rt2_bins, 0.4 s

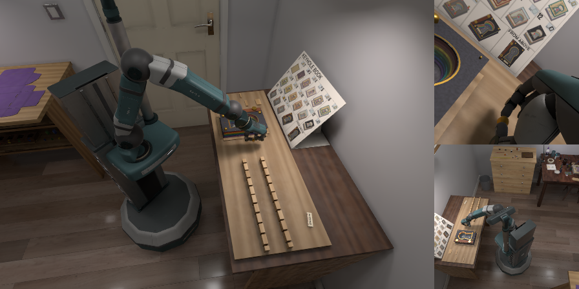R 459 367 60, 0 0 -100, 76 65 0, 6, tips 17 27 107, 20 51 109, 6 44 65. Base. Camera 730 -228 811, -41 49 -77, 78 63 -2

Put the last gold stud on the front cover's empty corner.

0 121 192 149 128 127 151 255 128 128 128 128 128 128 128 128 128 128 128 128
